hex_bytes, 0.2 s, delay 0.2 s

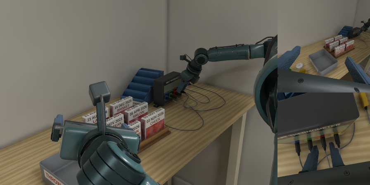R 196 547 1323, -36 88 31, 66 0 75, 27. L -91 262 466, -26 22 94, 94 28 19, 110. Base. Camera 620, -1 39 92, 100 3 0

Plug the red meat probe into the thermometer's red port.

79E7F96587FC83B801C0B800800800800800800000800800800
